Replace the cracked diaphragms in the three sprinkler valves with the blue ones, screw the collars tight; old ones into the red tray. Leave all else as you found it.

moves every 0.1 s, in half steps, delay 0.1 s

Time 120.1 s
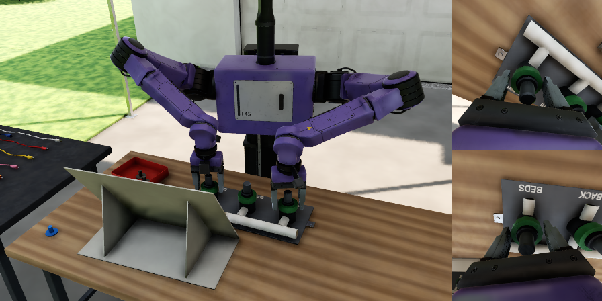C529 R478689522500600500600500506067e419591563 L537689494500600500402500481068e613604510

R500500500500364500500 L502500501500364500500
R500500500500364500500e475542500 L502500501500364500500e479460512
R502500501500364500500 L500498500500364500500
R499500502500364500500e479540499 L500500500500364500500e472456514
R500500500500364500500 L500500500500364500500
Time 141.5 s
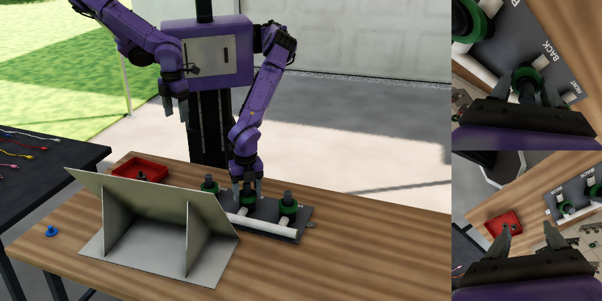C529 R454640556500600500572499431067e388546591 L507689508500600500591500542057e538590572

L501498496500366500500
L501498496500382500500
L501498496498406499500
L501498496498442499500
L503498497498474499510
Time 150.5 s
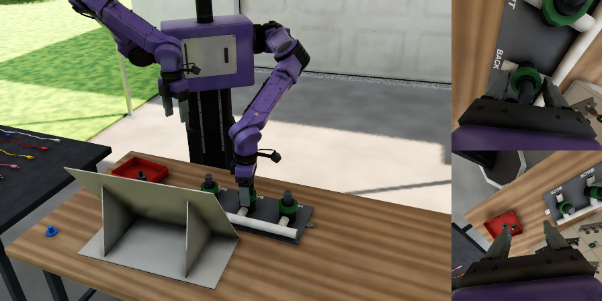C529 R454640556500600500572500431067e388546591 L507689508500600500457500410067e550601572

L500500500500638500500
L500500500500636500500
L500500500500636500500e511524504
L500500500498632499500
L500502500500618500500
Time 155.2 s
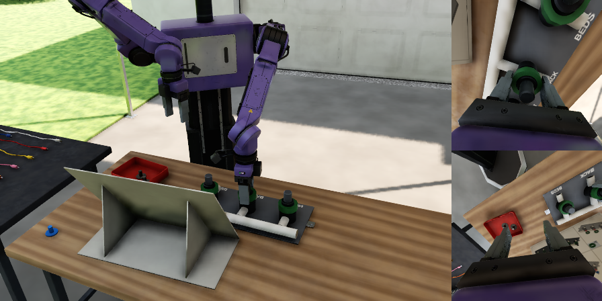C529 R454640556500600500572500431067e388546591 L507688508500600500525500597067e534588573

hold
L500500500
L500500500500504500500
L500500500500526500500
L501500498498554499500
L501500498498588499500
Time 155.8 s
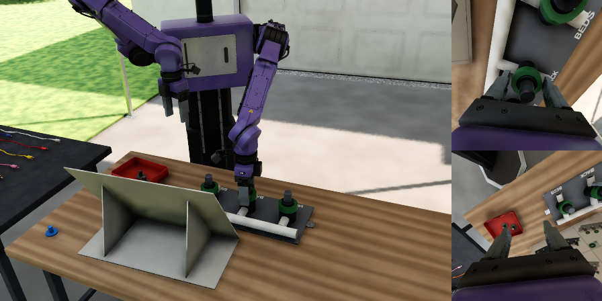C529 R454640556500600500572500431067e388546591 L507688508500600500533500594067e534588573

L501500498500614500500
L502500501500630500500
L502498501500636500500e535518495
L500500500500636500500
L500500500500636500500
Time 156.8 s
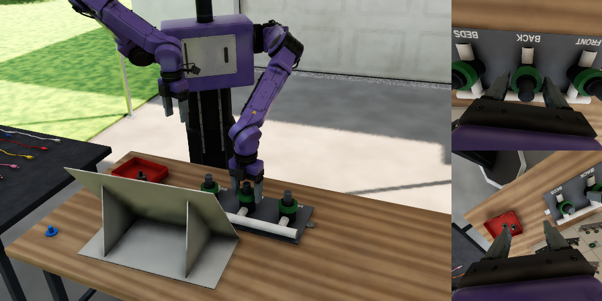C529 R454640556500600500572500431067e388546591 L507688508500600500571500429067e546595572

L500500500500636500500e519524500
L500500500498636499500
L500502500498636499500
L500500500500636500500
Re500500500 L499500502500638500500e515524501
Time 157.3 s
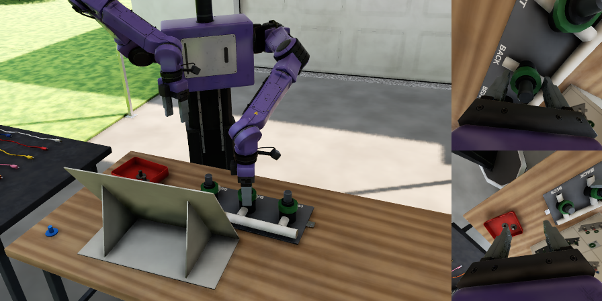C529 R454640556500600500572500431067e388546591 L507688508500600500471500404067e549600572

L500500500500636500500
L502500501500636500500
L500500500500636500500e511522504
L500500500500636500500
L500500500500622500500
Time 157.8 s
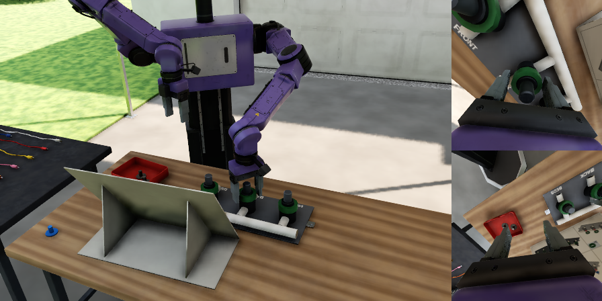C529 R454640556500600500572500431067e388546591 L507688508500600500402500481067e552605573

L500500500500600500500
L500500500499564502500
L499500502499532502475
hold
hold
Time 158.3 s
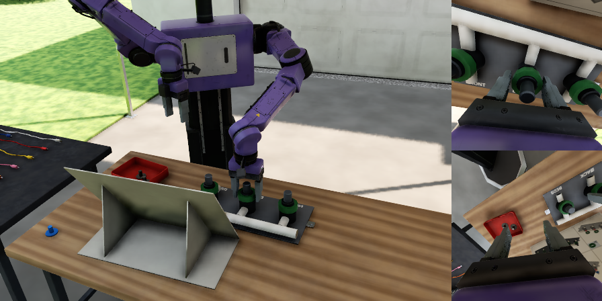C529 R454640556500600500572500431067e388546591 L507688508500600500408500539057e553606573

hold
L502500501498496499500
L502500501498476499500e501502498
L502500501500446500500
L502500501500412500500
L502500501501386498500e494484500
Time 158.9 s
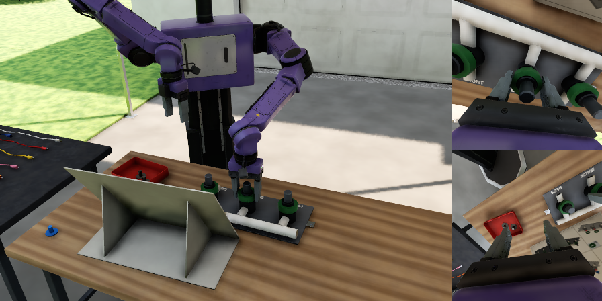C529 R454640556500600500572500431067e388546591 L507688508499600500402499519057e553606573

L502500501501370498500
L500500500500364500500
L500500500500362500500e490478499
L500500500500362500500
L500498500500362500500
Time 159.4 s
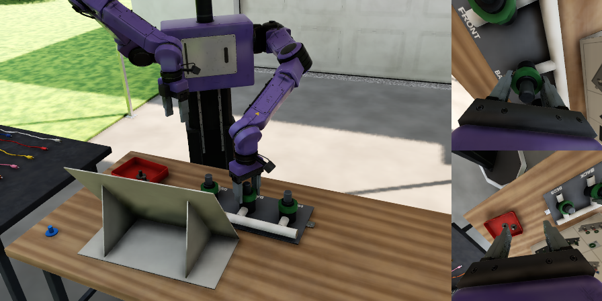C529 R454640556500600500572499431067e388546591 L507688508500600500433499426057e551601573

L500498500500364500500e484478497
L500498500502364501500
L500498500502364501500
L499498497500362500500e479480499
L499498497500362500500
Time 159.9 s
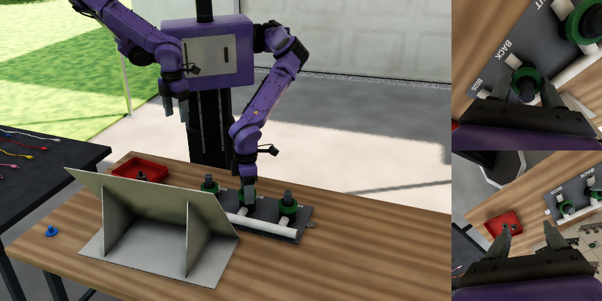C529 R454640556500600500572500431067e388546591 L507688508500600500534500406057e547596572

L499498497502364501500
L499498497500364500500e480482502
L499498496500364500500
L501498496499362502500
L501498496499362502500
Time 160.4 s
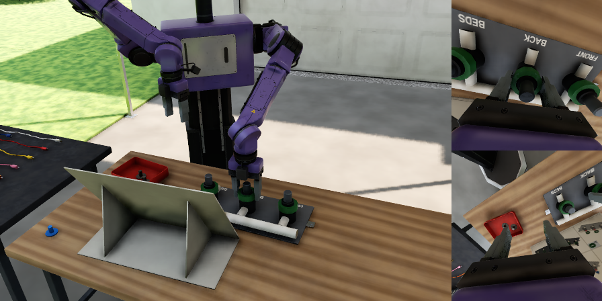C529 R454640556500600500572500431067e388546591 L507688508500600500599500486057e542591572

L501498496499362502500
L501496496500364500500e474486502
L501496496500364500500
L501496496498378499500
L501496496498400499500
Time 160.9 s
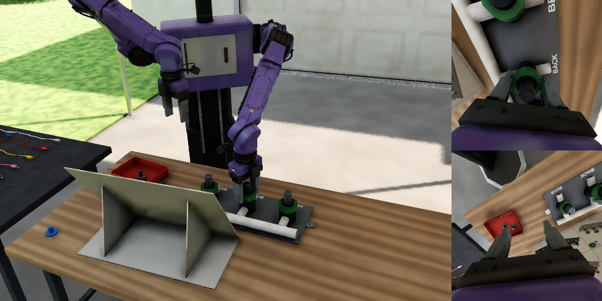C529 R454640556500600500572500431067e388546591 L507687508500600501559499580057e535588573

L501496496498436499500
hold
L503500499500492500500
hold
hold
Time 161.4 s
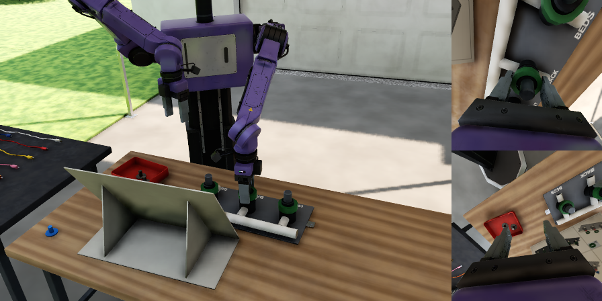C529 R454640556500600500572500431067e388546591 L507687508500600500525500597057e533587573

L500500500500500500510
hold
hold
hold
L499498502
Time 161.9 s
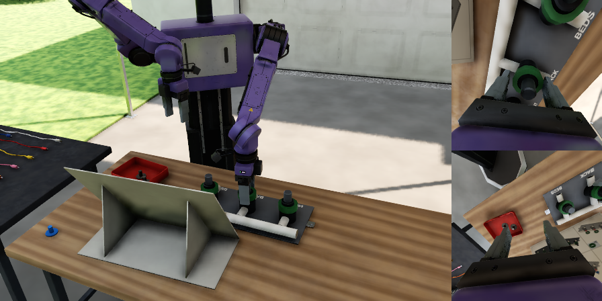C529 R454640556500600500572500431067e388546591 L507687508500600500525500597067e533587573

L499490502
L500478500
L500470500
L500470500
L500478500
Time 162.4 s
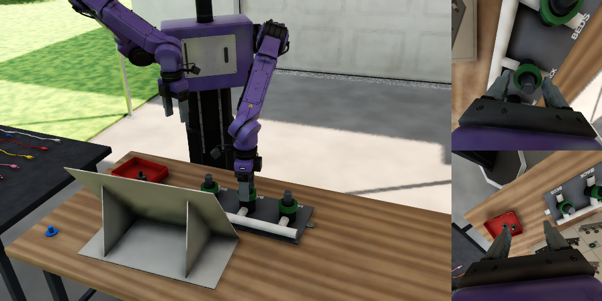C529 R454640556500600500572500431067e388546591 L507683508500600500525500597067e534583574

hold
hold
hold
L502500501500500500460
L501500503500500500460
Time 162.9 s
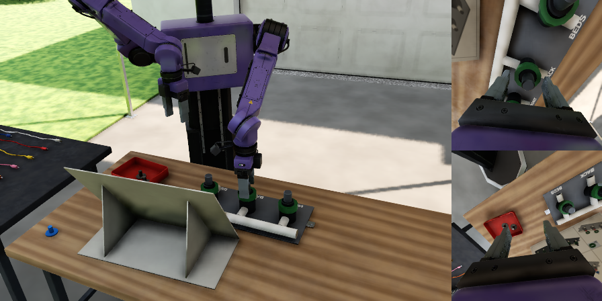C529 R454640556500600500572500431067e388546591 L507681508500600500525500597050e534583574

L499500502500500500462
L500500500
hold
hold
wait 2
L500490500
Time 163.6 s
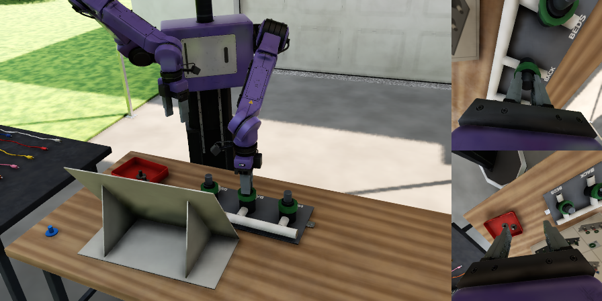C529 R454640556500600500572500431067e388546591 L507681508500600500526500597023e534583574

L500484500
L500480500
R503500499500498500497 L500484500
R515508488500488500500 L500490500
R530518472500476500494 L500488500
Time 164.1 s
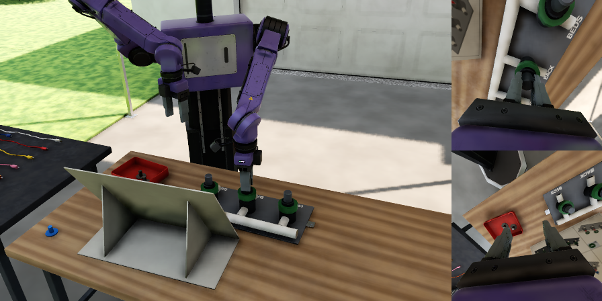C529 R455641556500600500574500433064e389546590 L507678508500600500526500597023e534580575

R555532451500458500500 L502472501e511484504
R573542434500442500495 L509452499
R585548423500432500500e570560410 L538434494
R590552421500428500494e574570413 L571432490
R593552419498426499500e575578420 L606446485
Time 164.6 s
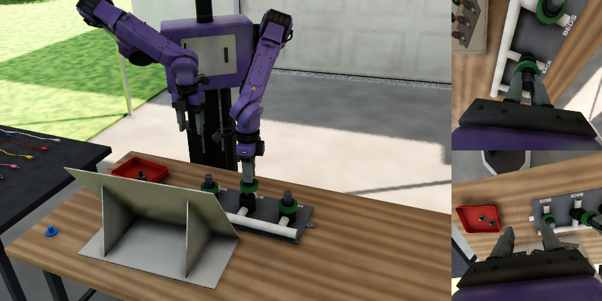C529 R470650541499600501595501470048e403556572 L513668507500600500526500597023e539574577

R595554418498424499494e579584429 L628470484
R594554415499424497500 L639490481
R594556415499426497494 L642498480
R591556417498426499500 L640500479
R591558419498428499496 L639498481
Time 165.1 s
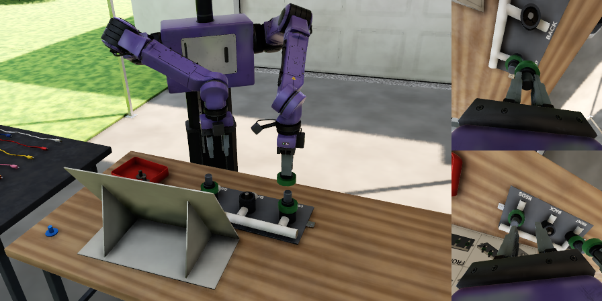C529 R491662522500600501596500528036e423577559 L543664502500600500526500597023e554574578

R587560424498430499500 L634500484
R578560431499438497500 L628500484
R557556450496452499500 L604500486
R536548468496470499500 L575498489
R516530482496486499500 L539498496
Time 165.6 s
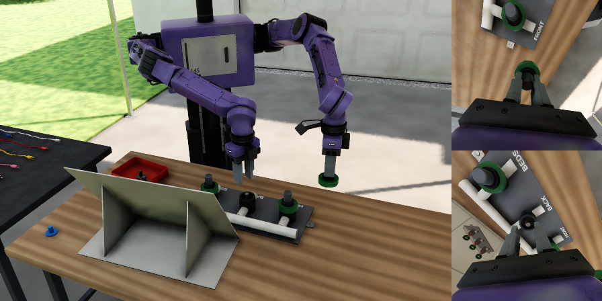C529 R507675509499600501575500566032e444598560 L570664499500600500526500597023e564582578

R504512493
hold
L498498499
hold
hold
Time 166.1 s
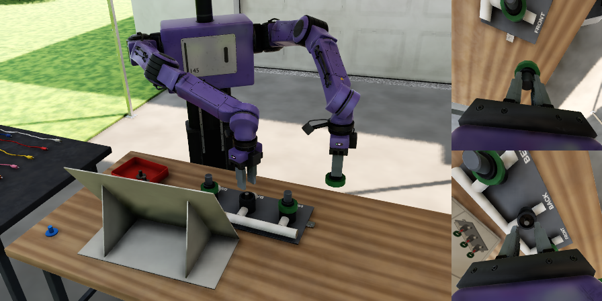C529 R507677508500600500574500567032e446600560 L572664499500600500526500597023e564583578

hold
hold
R499520502e500518500 Le498500499
R499540502 Le507502504
R499552502
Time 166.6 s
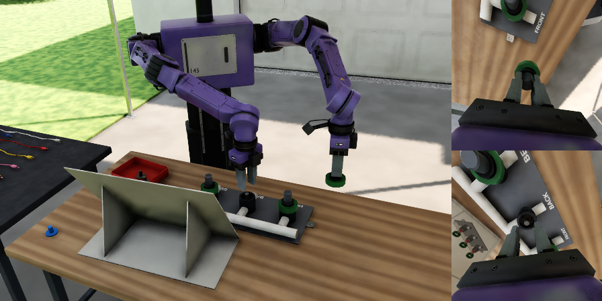C529 R507680508500600500574500567032e446603561 L572664499500600500526500597023e564583578

R500544500
R500528500
hold
R499502502
R499500502
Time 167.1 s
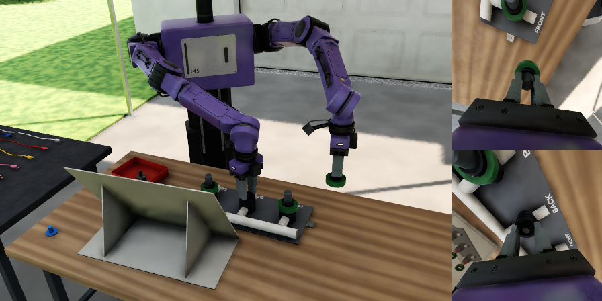C529 R507686508500600500574500567032e448607561 L572664499500600500525500597023e565583579

R500500500500498500468
hold
hold
hold
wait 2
R499478502
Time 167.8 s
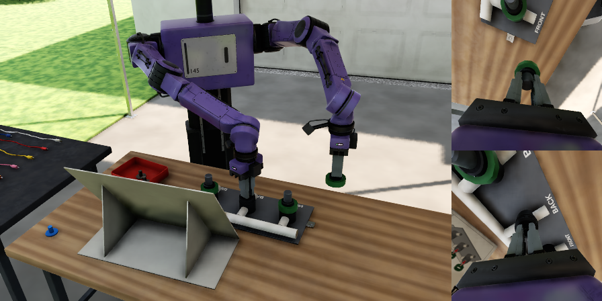C529 R508686508500600500574500568011e448607561 L572664499500600500525500597023e565583579

R497456501
R489426507500498500500
R475414517500494500500
R444420536500484500500e403420476
R414440555502474501500
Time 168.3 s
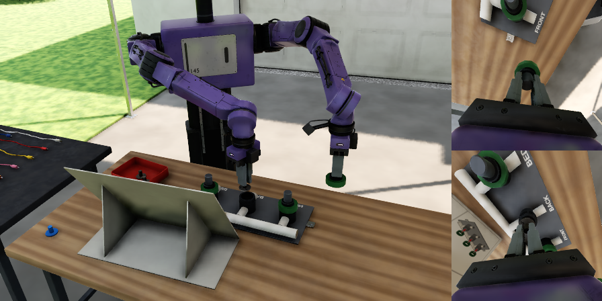C529 R504672511500600499571501571011e438593558 L572664499500600500526500597023e565583579

R392464569504468501500
R383482577504464501500
R383496579504464501500e363468511
R382500581504462501500e369480519
R383500579504464501500e372488529
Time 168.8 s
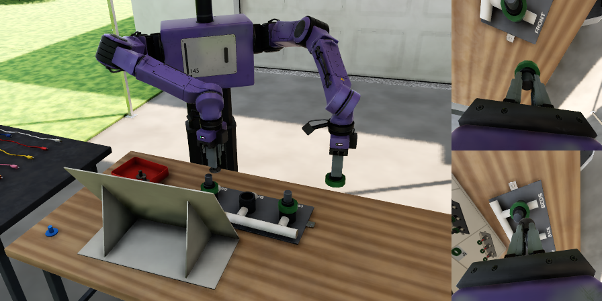C529 R478667527501600499549501587011e406582558 L572664499500600500525500597023e565583578

R383502579502464501500e377492539
R383500579502464501500e376500549
R383502579501462503500e379506559
R383504579501462503500e380516569
R383508579501464503500e382528581
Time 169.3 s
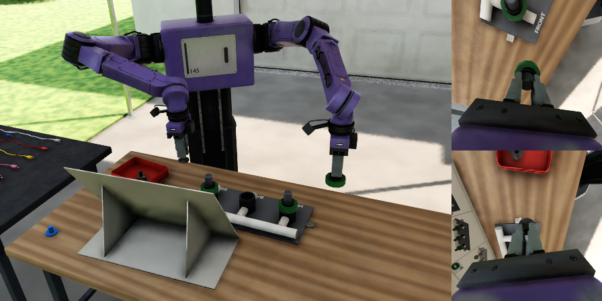C529 R452667544501600499523501597011e377582570 L572664499500600500525500597023e565583579

R383516579501464503500
R388528576501464503500
R401550568502468501500
R418568555502474501500
R446572537501484503500
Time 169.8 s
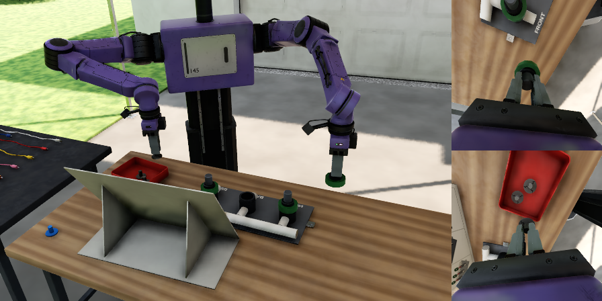C529 R428675560501600500497500600011e355594592 L572664499500600500525500597023e565583578

R472562520501492503500
R491538508
R497518501500498500500
R500504500
hold
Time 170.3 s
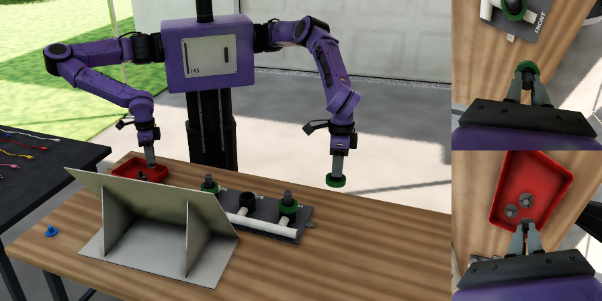C529 R425684562500600500493500600011e354597594 L572664499500600500525500597023e565583579

hold
hold
R500516500
R502532501
R502546501
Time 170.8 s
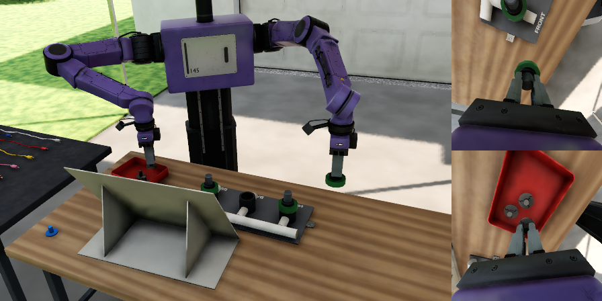C529 R425686563500600500493500600011e354597592 L572664499500600500525500597023e565583578

R500548500e511512480
R500542500e510516484
R499532502
R499518502
R499508502500500500518
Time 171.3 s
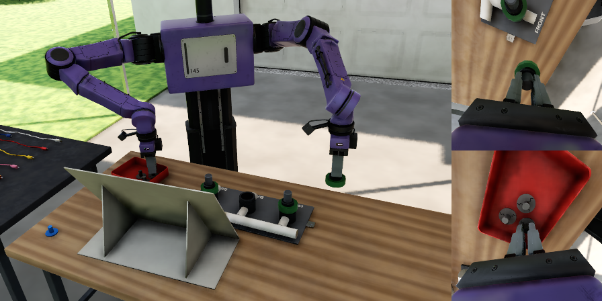C529 R425695563500600500493500600011e356599589 L572664499500600500525500597023e565583579

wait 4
R500498500
hold
hold
hold
R500476500
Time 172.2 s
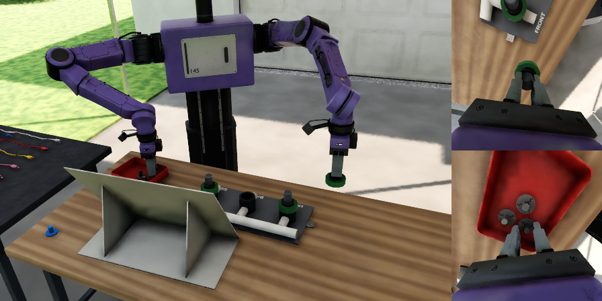C529 R425695563500600500493500600029e356599589 L572664499500600500525500597023e565583579

R494454494
R468442468
R439450437500500500503
R414468412
R402486397
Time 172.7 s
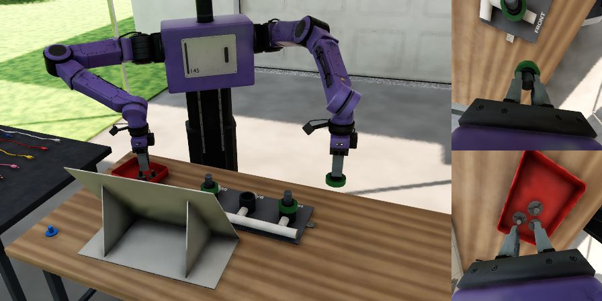C529 R416685553500600500493500600032e352598597 L572664499500600500525500597023e565583579

R397496392
R395498391
R395500393
R395500393499500502503e515496469
R395500393
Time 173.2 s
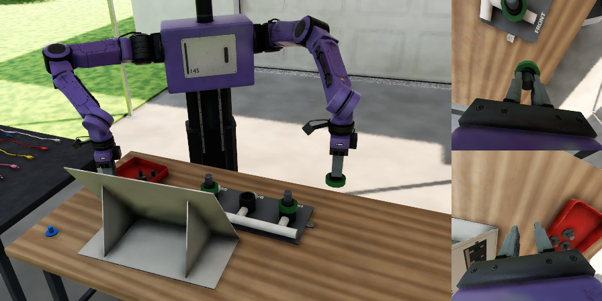C529 R392684529500600501493499600035e353597595 L572664499500600500525500597023e565583579

R395500391
R395500391
R397502392
R400504395
R405508400497500501503
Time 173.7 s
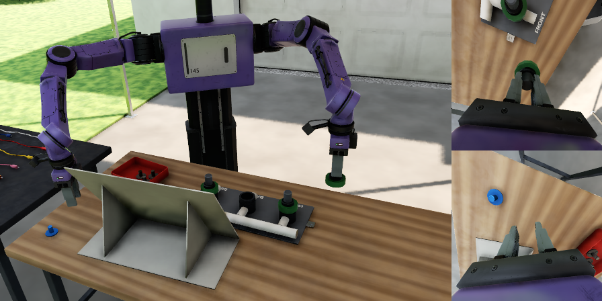C529 R369685504501600501493499600035e362597581 L572664499500600500525500597023e565583579

R424516420
R446522442
R471518467
hold
hold
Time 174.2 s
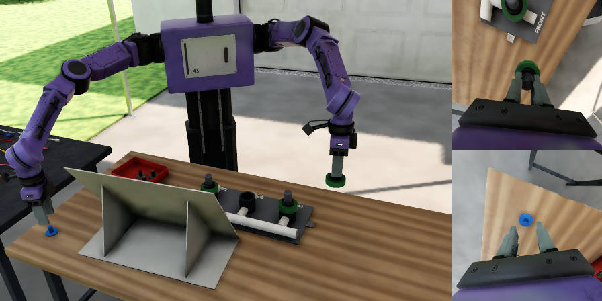C529 R357688492501600501493500600038e374606569 L572664499500600500525500597023e565583579

hold
hold
hold
hold
R503518499
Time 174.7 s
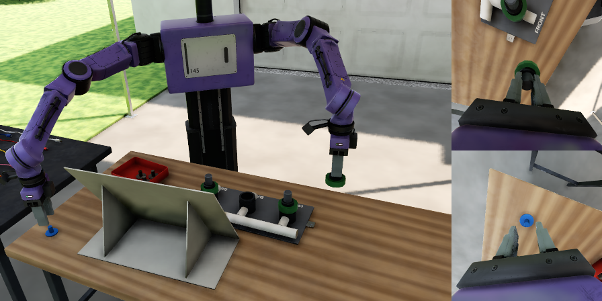C529 R357688492500600500493500600038e374606569 L572664499500600500525500597023e565583579

R504534499
R504544499
R502542501
R500528500
hold
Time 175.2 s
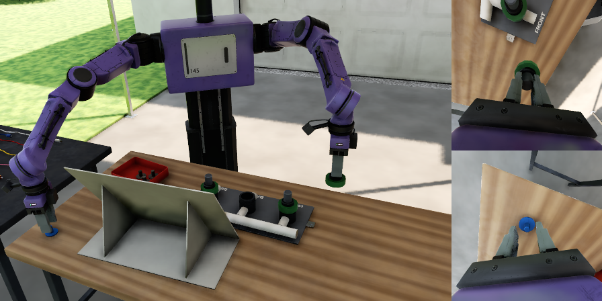C529 R357696492500600500493500600038e378611568 L572664499500600500525500597023e565583579

hold
hold
R499498502500500500461
hold
R500500500
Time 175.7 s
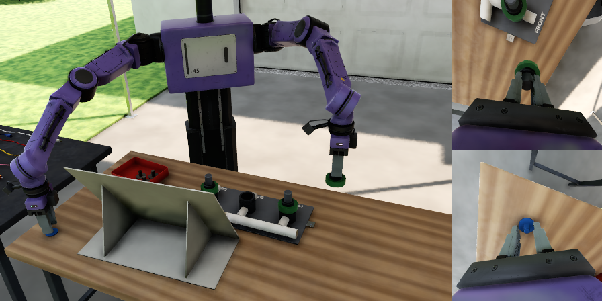C529 R357696492500600500493500600012e378611568 L572664499500600500525500597023e565583579

hold
hold
hold
R500476500
R499446502
R501406503e459444522
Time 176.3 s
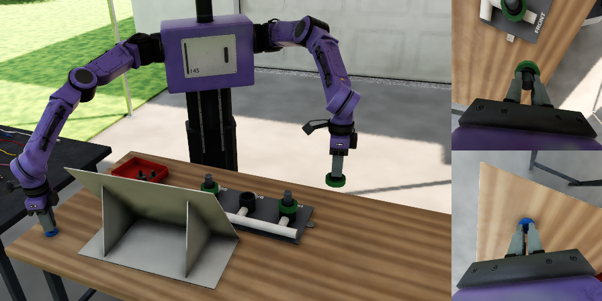C529 R357694492500600500493500600011e376608568 L572664499500600500525500597023e565583579

R508382509
R528376524498500499500
R550388544
R581428565496500499500
R605464577496500499500e441480575
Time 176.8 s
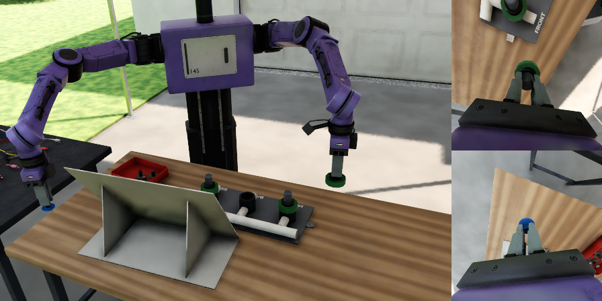C529 R363670497500600498493502600011e363593581 L572664499500600500525500597023e565584579

R624492576496500499500
R633498562496500499500
R641500545494500498500
R645500534494500498500
R649500522494500498500e529480465
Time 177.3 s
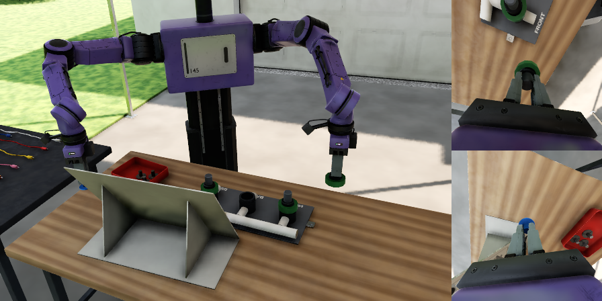C529 R392667511500600493493507600011e358590587 L572664499500600500525500597023e565583578

R649500514494500498500e542478451
R651500504494500498500e556478439
R650500500494500498500e569478432
R649500495492500497500e577478433
R650500493492500497500e587480434
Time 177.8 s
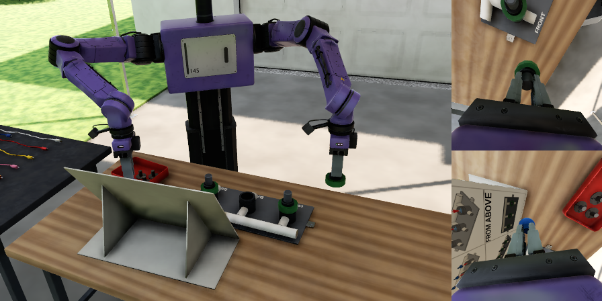C529 R425667513500599489493511599011e371585574 L572664499500600500525500597023e565583579

R650500493492500497500e597480438
R650500493492500497500e604490440
R650500493492500499500e608494448
R651498491492500499500
R651500491492500497500
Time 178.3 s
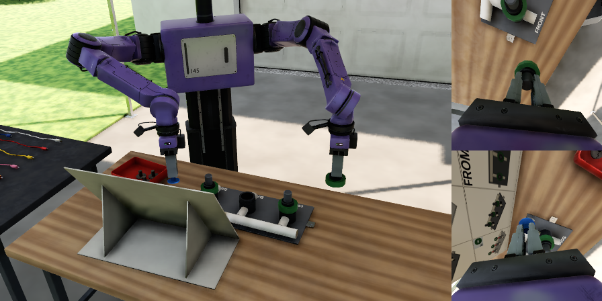C529 R459667511500599483493517598011e395582561 L572664499500600500525500597023e565583579

R651500491492500497500e623506472
R648506493492498497500e625518479
R648514493492498499500e631530487
R639532494492500497500e626542496
R626548496492500497500e617554503
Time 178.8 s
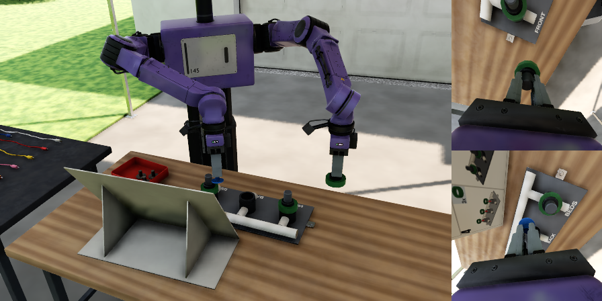C529 R492669509501598478493522597011e425587557 L572664499500600500525500597023e565583579

R588558496
R551556498
R518538498
R504518499
hold
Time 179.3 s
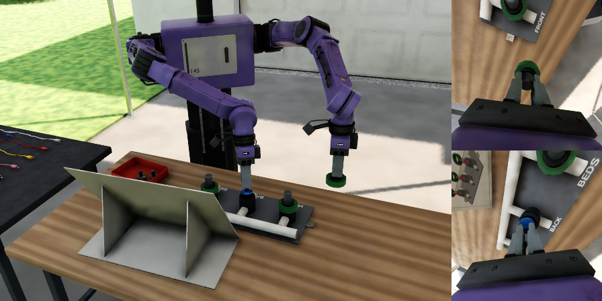C529 R507680509501597476493524597011e437595558 L572664499500600500525500597023e565583579

hold
hold
hold
R498504499
R498508499
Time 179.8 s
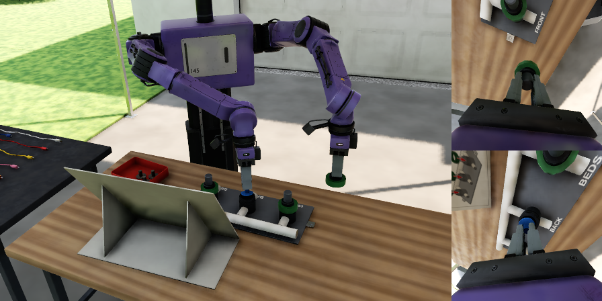C529 R508680509502597476493524597011e437595558 L572664499500600500525500597023e565583579

R500510500
R499510502
R501506504
R500504506
R499504504
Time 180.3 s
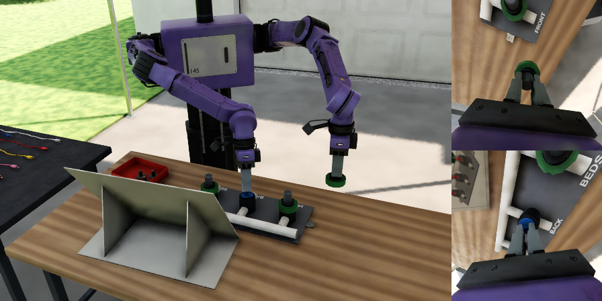C529 R507682509502597476493524597011e437596558 L572664499500600500525500597023e565583579

R499508502502500501500
R500510500510500501500
R501512498518500502500
R501510498523500501500
R499510496523500501500
